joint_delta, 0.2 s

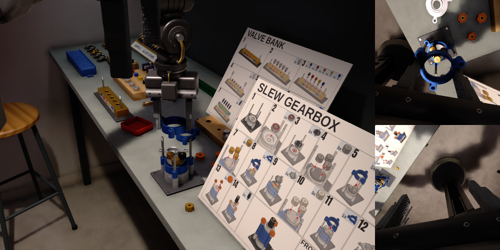R joints 141 6 -97 111 -67 47 -144, 367 -19 445, 0 0 -100, -25 -97 0, 110. L joints 107 56 -117 125 -74 0 54, 420 365 154, 1 0 -100, 98 -22 1, 58. Torso joints 786. Camera 385 -447 567, 7 89 -46, 100 -9 -1

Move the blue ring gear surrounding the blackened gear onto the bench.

R502496501496499503500500 L535571476512487511341494 T498
